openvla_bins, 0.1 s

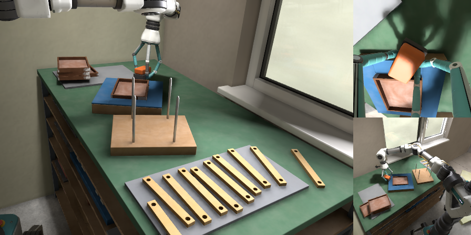R -141 -182 1323, -19 94 30, 85 31 -42, 37, tips 0 -40 198, 5 16 194, -4 16 193. Base. Camera 1290, 8 -89 -44

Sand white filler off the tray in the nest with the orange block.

118 127 126 135 126 122 31 128 128 128 128 128 128 128 128 128 128 128 128
